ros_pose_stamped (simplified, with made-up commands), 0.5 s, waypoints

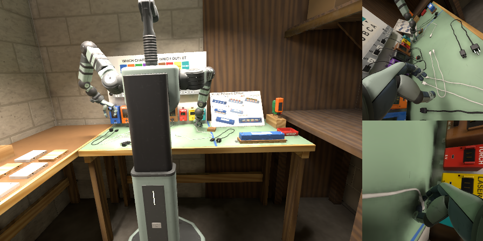R 565 -265 2, 34 -46 -82, 80 61 0, 4, tips 15 26 91, 15 50 92, 6 36 62, -8 34 56. L 335 381 175, 0 0 -100, -41 91 0, 38, tips 13 -14 104, 20 -65 105, 6 -65 105, -8 -34 55. Base. Camera -906 -188 447, 97 5 -25, 4 -100 -5
right_pose: {position: {x: 0.5655, y: -0.2647, z: 0.0017}, orientation: {x: 0.423, y: 0.855, z: -0.134, w: 0.268}}
right_gripper: {position: 0.0041}
right_thumb: {thumb_x: 0.0148, thumb_y: 0.0262, thumb_z: 0.0907}
right_index: {index_x: 0.0151, index_y: 0.0496, index_z: 0.0917}
right_middle: {middle_x: 0.0056, middle_y: 0.0363, middle_z: 0.0619}
right_ring: {ring_x: -0.0081, ring_y: 0.0340, ring_z: 0.0558}
left_pose: {position: {x: 0.3346, y: 0.3814, z: 0.1750}, orientation: {x: -0.212, y: 0.977, z: 0.002, w: 0.001}}
left_gripper: {position: 0.0383}
left_thumb: {thumb_x: 0.0126, thumb_y: -0.0140, thumb_z: 0.1044}
left_index: {index_x: 0.0200, index_y: -0.0650, index_z: 0.1051}
left_middle: {middle_x: 0.0055, middle_y: -0.0649, middle_z: 0.1049}
left_ring: {ring_x: -0.0083, ring_y: -0.0340, ring_z: 0.0552}
base: {forward: 0.0000, left: 0.0000, turn_left: 0.000}

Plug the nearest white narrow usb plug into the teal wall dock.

right_pose: {position: {x: 0.5654, y: -0.2649, z: 0.0017}, orientation: {x: 0.423, y: 0.855, z: -0.134, w: 0.268}}
right_gripper: {position: 0.0006}
right_thumb: {thumb_x: 0.0148, thumb_y: 0.0292, thumb_z: 0.0887}
right_index: {index_x: 0.0161, index_y: 0.0456, index_z: 0.0897}
right_middle: {middle_x: 0.0056, middle_y: 0.0364, middle_z: 0.0573}
right_ring: {ring_x: -0.0081, ring_y: 0.0341, ring_z: 0.0515}
left_pose: {position: {x: 0.3346, y: 0.3813, z: 0.1750}, orientation: {x: -0.212, y: 0.977, z: 0.002, w: 0.001}}
left_gripper: {position: 0.0385}
left_index: {index_x: 0.0200, index_y: -0.0648, index_z: 0.1051}
left_middle: {middle_x: 0.0058, middle_y: -0.0651, middle_z: 0.1047}
left_ring: {ring_x: -0.0083, ring_y: -0.0340, ring_z: 0.0553}
base: {forward: 0.0000, left: 0.0001, turn_left: 0.000}
